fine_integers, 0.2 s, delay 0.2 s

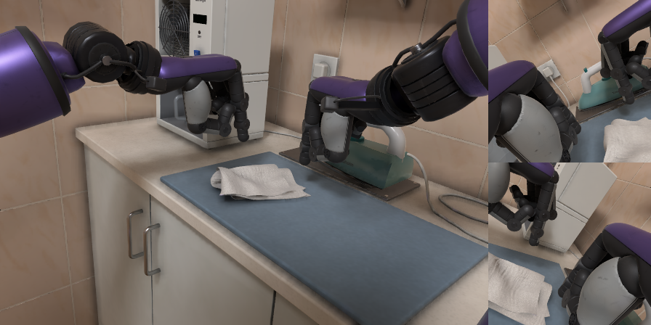R 950 -343 922, 37 21 -91, 87 26 41, 0, tips 37 77 141, 30 82 217, 11 76 130, -17 70 116, -39 68 105. L 999 -197 943, 30 -44 -84, -68 52 -52, 0, tips 37 -77 141, 30 -84 218, 10 -76 130, -18 -70 115, -39 -68 104. Camera 169 -255 1204, 93 5 -37, 8 -99 7
95000,-34300,92158,17165,23445,5851,0,3694,7669,14054,3041,8176,21729,1083,7605,13023,-1746,7027,11594,-3877,6820,10458,99868,-19691,94271,-12380,26591,-8404,0,3709,-7742,14069,3038,-8401,21804,1047,-7580,12979,-1792,-6990,11535,-3921,-6760,10428

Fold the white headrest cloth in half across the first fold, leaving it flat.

94964,-34291,92149,17167,23485,5829,0,3692,7683,14047,2997,8332,21810,1032,7610,13021,-1751,7082,11609,-3873,6829,10458,102766,-21521,94415,-11644,26788,-7127,0,3704,-7755,14076,3035,-8402,21837,1045,-7578,12966,-1791,-6992,11524,-3913,-6762,10417
